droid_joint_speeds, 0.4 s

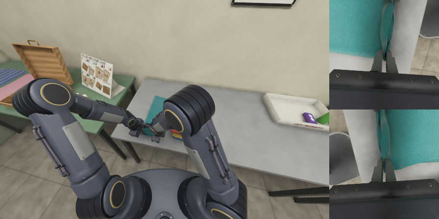R joints -57 54 -23 113 -7 17 -30, 385 50 25, 22 7 -97, 95 -22 20, 5. L joints 5 35 7 122 -48 20 -60, 415 158 25, 16 -17 -97, -95 23 -20, 8. Torso joints 500. Base. Head 0 50. Camera 50 2 710, 64 0 -77, 0 -100 0

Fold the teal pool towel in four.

[0.18, -0.25, 0.10, -0.15, -0.01, 0.39, -0.14, 1.00, 0.11, -0.13, 0.31, -0.22, 0.33, 0.49, -0.27, 0.93, 0.000, 0.000, 0.000, 0.000, 0.00, 0.00]
